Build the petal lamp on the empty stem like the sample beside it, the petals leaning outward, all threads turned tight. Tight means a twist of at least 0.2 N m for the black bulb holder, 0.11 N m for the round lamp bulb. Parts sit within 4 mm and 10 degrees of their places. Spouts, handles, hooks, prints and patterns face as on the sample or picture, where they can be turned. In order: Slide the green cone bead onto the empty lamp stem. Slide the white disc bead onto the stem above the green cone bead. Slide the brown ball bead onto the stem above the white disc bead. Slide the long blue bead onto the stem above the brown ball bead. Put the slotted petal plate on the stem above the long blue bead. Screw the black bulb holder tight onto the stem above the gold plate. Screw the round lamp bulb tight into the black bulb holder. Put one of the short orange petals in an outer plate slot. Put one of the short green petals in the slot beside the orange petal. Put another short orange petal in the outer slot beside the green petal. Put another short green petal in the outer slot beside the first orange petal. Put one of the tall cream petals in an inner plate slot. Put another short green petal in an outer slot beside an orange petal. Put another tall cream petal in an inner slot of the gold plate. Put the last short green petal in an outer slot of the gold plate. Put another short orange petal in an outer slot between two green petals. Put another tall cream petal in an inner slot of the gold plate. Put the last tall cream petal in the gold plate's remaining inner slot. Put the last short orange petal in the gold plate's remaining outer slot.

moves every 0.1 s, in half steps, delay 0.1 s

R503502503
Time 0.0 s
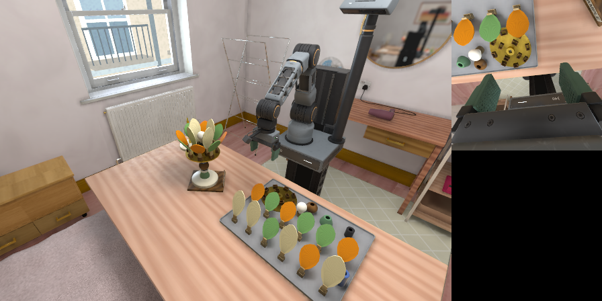C532 R542629447500600499427500569094e593544512

B505500500
B518500500
B534500500
B545500500
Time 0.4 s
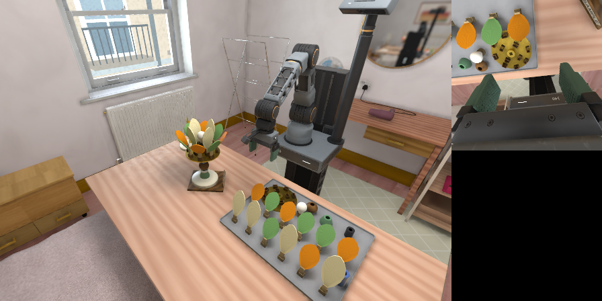C532 R537629442500600499427500569094e587544506

B547500500
B540500500
B525500501
hold
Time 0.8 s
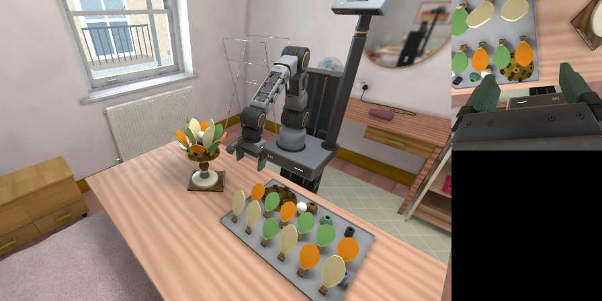C532 R524630429500600500427500569094e576544494

hold
hold
hold
R515510500503496499500
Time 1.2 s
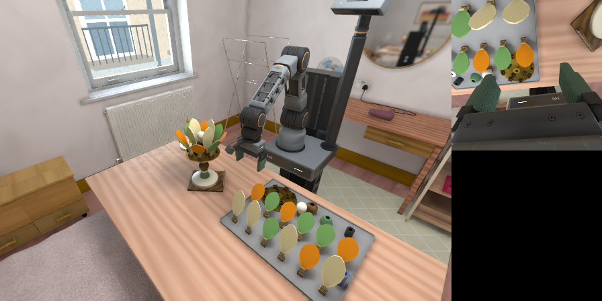C532 R525629429500600500427500569094e576544494

R536516498505490498477
R560524493510484496500
R576530489518478494500
R591536486520474493500
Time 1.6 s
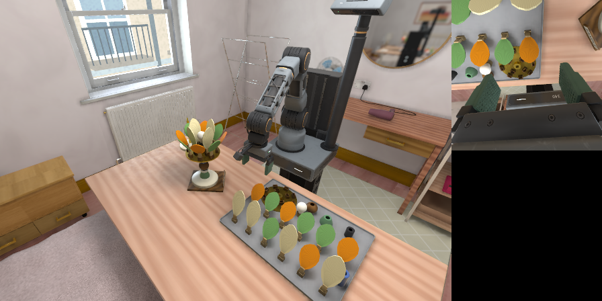C532 R536634427502600508420497560091e577545491

R598538485520472493500
R599538485522470494500
R599538485522470494500
R599538485522470494500
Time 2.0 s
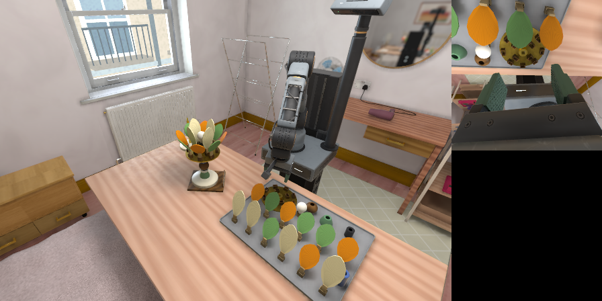C532 R557642423503597525408492539071e581547482

R599538485523472492500
R598538485523472492500
R598538485520470493500
R598540485520470493500
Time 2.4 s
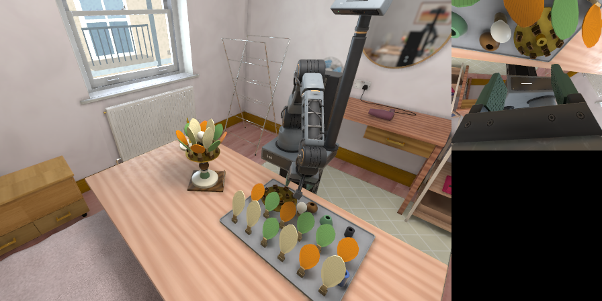C532 R579651419500591542402492517071e588554470

R596540484523472492500
R594542483523472492500
R589542483520472493500
R575542486518476494500
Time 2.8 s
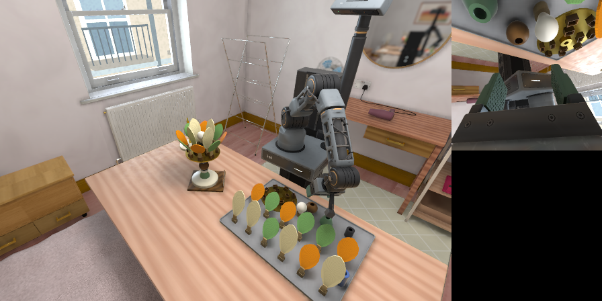C532 R599659415493583556400496493071e598565457

R559540488515482495500
R541542489510486496500
R527546492508488497500
R512544492
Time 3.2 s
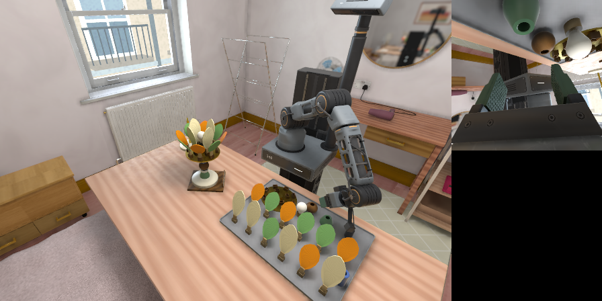C532 R609669412488577562402500481071e605577450

R500534494
R496518498500500500500
hold
R501502503
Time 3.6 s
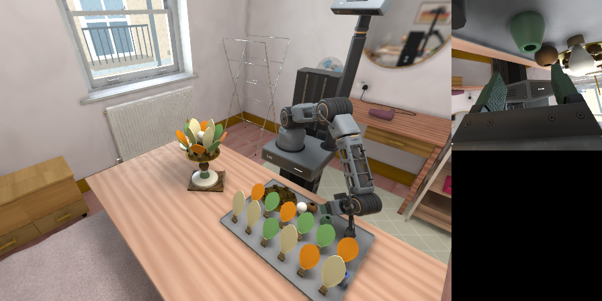C532 R609673411488577563402500480071e605580447

hold
hold
hold
R502502505
R504502506
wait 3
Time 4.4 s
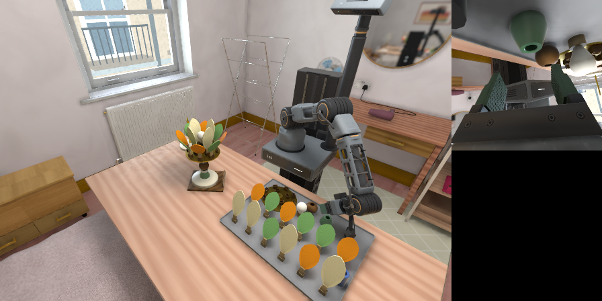C532 R609673412488577563402500480071e605580447

R499512502
R496526498498500499500
R495538496
R493544495
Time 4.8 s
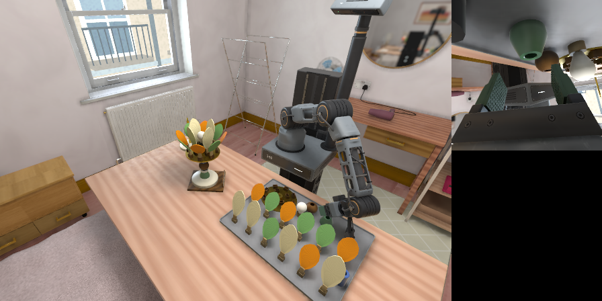C532 R608678411488577562402500480071e605583446

R493546495
R493542495499500502495
R495530496
R496520498
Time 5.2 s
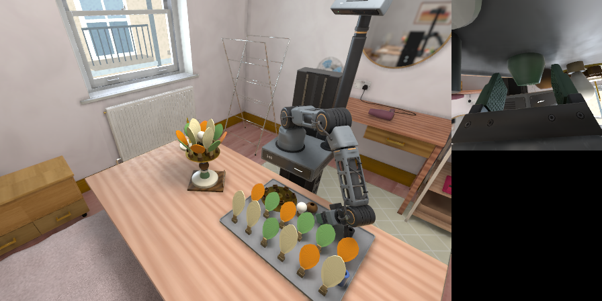C532 R607687409487577562402500480071e605590443

R497512501
R501504503498500499495
hold
R501500503500500500495
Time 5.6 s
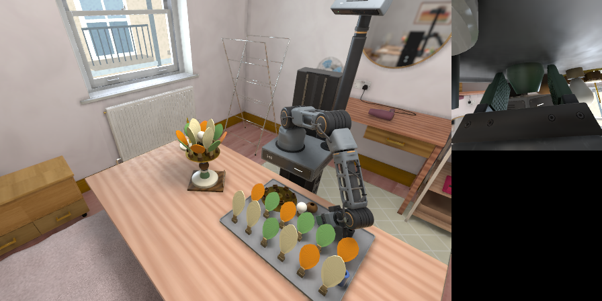C532 R606688409488578562402500480061e604591442

hold
R501502503500500500495
hold
R501502503500500500495
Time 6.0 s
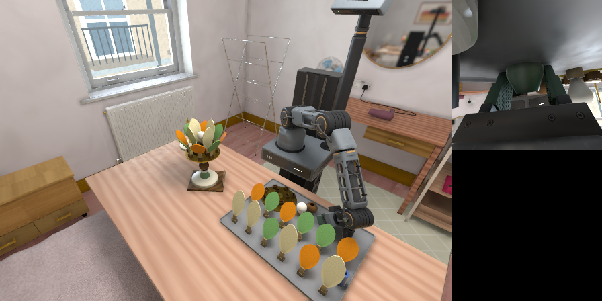C532 R606688409488578562402500480052e604591442

hold
R503498503500500500495
R504484506500500500504
R507466509
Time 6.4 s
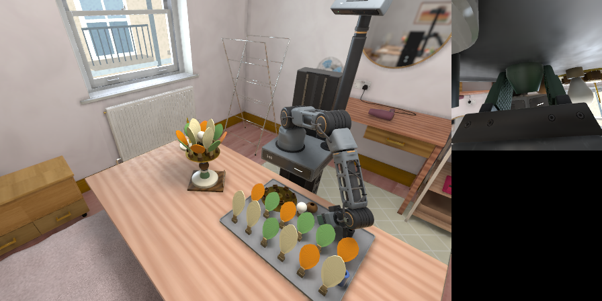C532 R606686409488577562402500480051e605590443

R510448513
R509438519
R498438532
R481446544500498500500
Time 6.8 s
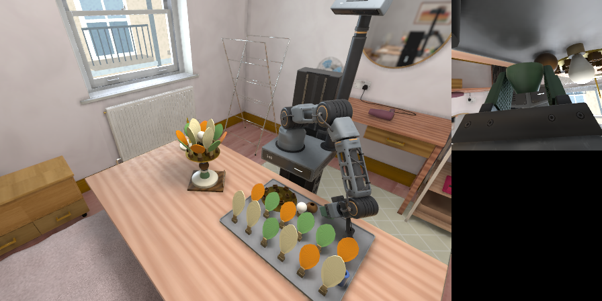C532 R607674413488578562402500480051e604579448

R460456559502496501500
R444460572
R437462578502496501500
R436462579502496501500
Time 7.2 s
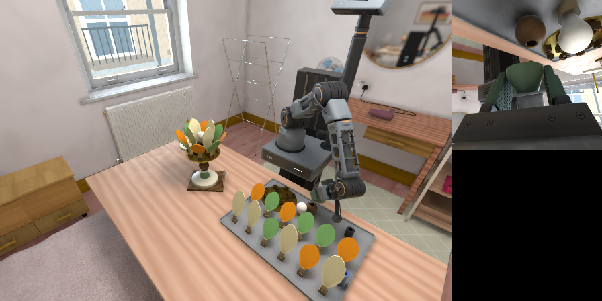C532 R596665427486577562402500478051e599564458

R437464578502496501500
R435464577502496501500
R434464579504496502500
R436464579504496502500
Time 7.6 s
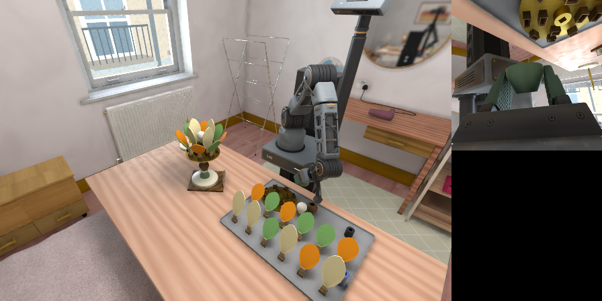C532 R582657444484577562403500475051e592553471

R436464579
R434462579501496503500
R435462577501496503500
R435464577504496502500
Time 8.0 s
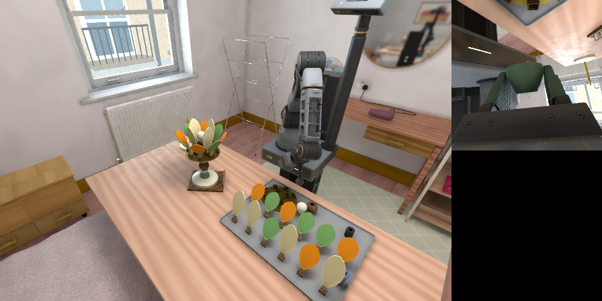C532 R567648461482576562404500473051e588545486

R435466577504496502500
R432466578502494501500
R432466578502494501500
R431466575501494503500
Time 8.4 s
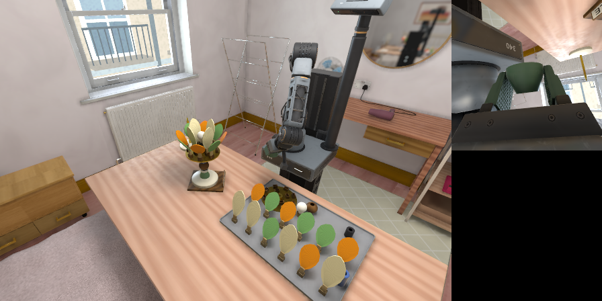C532 R552641477480575563405500470051e587540502

R430468575501494503500
R430470575
R428470574501494503500
R426472573501494503500
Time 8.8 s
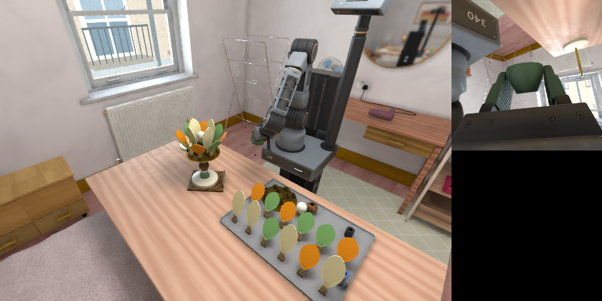C532 R537635493477575562406499466051e591539514

R423474574501494503500
R421476573501492503500
R420476572499492502500
R419478570499492502500
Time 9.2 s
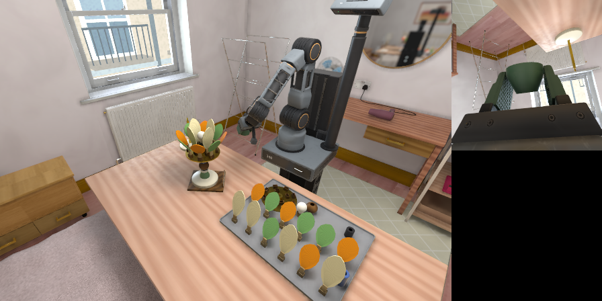C532 R520629509474575560408498462051e594539516

R417482569499492502500
R415484568499492502500
R415486568499490502500
R413488568499490502500
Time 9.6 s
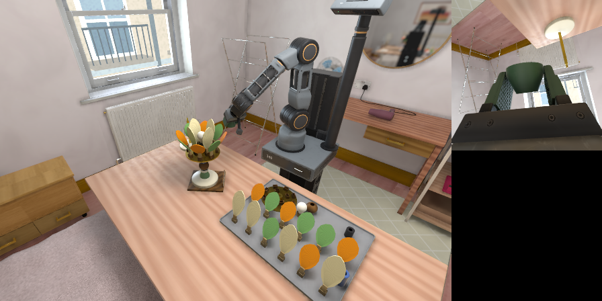C532 R502626523469576558410498456051e588539514

R409492566497490503500
R408494563497490503500
R410496564497490501500
R410498564497490501500
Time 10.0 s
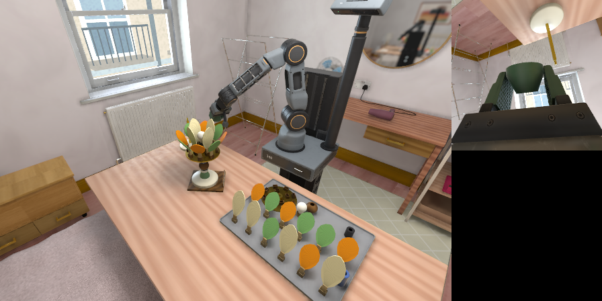C532 R482624536465577554414496450051e575541515

R408498563499488502500
R408500563499488502500
R410504564497488501500
R415508564497488501500
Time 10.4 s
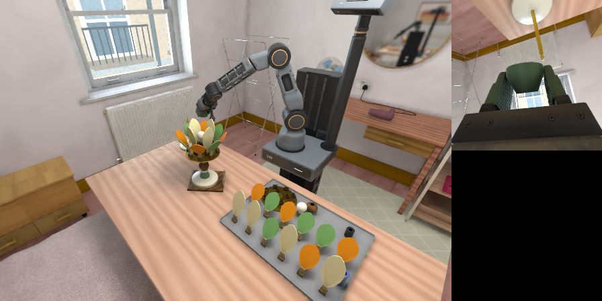C532 R463624550461577550418495443051e561546519

R427514556500488500500
R439520546503488499500
R454528537504490495500
R467536532504490495500
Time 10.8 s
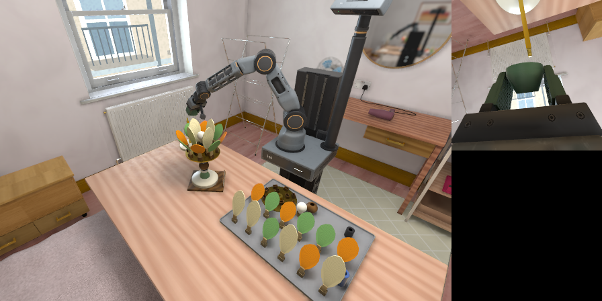C532 R449628559458578548423498436051e549553524

R481538520503492497500
R493530512
R500518506
hold
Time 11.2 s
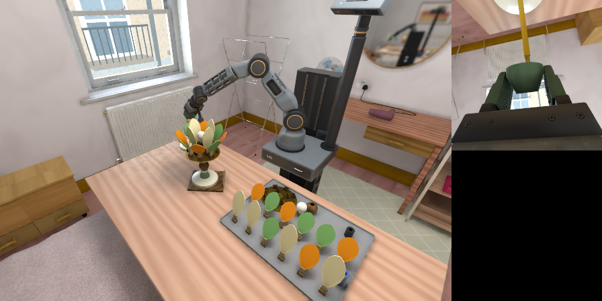C532 R446634562458577547425500434051e544556526

R502502501
hold
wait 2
R493502512499506502500
R483502525501510503500
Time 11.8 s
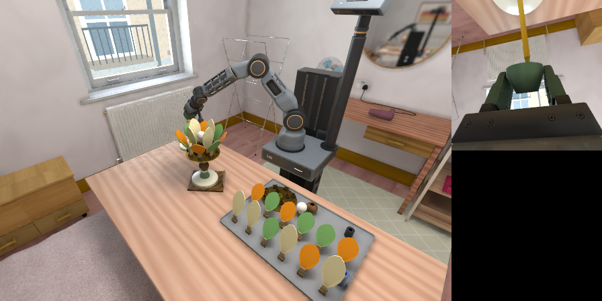C532 R446634562458577548425500434051e544557526

R475502533500514504500
R475504533500516506500
R481510525498512504500
R489518515499508502500
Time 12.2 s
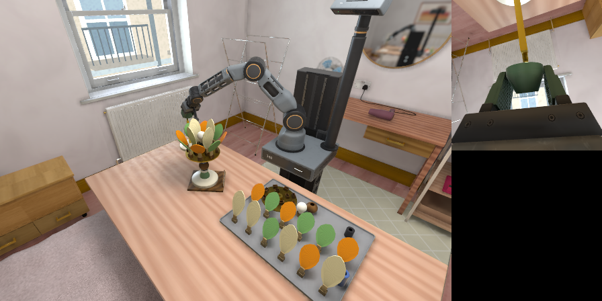C532 R441635569461576552418497443051e538562528

R497522507
R501526503
R502528501
R504530502
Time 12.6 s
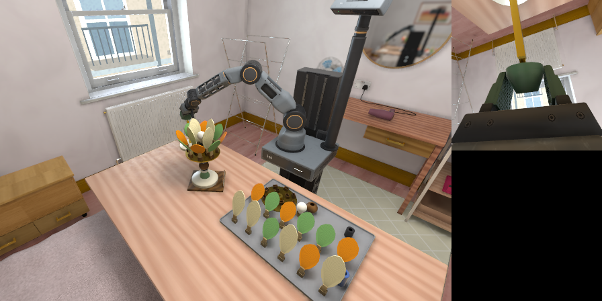C532 R439639570462576553417496445051e536565529

R504532502
R502536501
R499552502
R501560503
